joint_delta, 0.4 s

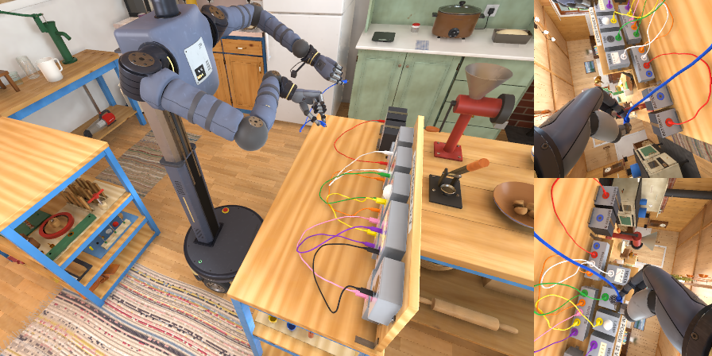R joints 65 6 -91 104 1 -101 26, 524 35 1141, 58 -58 -56, 72 70 2, 2, tips 14 34 124, 16 57 126, 7 45 64, -10 43 56, -22 42 51. L joints 49 79 -71 115 17 -21 -3, 564 356 1140, 75 36 -56, -44 90 -2, 1, tips 15 -36 124, 16 -59 126, 6 -45 64, -10 -43 56, -22 -42 51. Torso joints 895. Base. Camera 607 -811 1691, -24 67 -70, 96 28 -7

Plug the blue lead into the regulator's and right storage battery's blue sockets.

R500498499508497489501498t501509497i501491497m500500500r500500500l500500500 L492511506513486500514499t501492498i501508498m500500500r500500500l501500500 B576503542
